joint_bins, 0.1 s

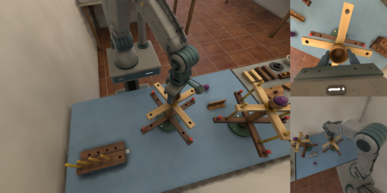R joints -10 18 14 108 -5 54 -8, 488 169 293, 0 0 -100, 57 -82 0, 56. Torso joints 550. Base. Camera 767 -11 799, -53 9 -84, 24 97 -5

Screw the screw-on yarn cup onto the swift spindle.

122 127 120 129 131 127 168 107 128 128 128 128
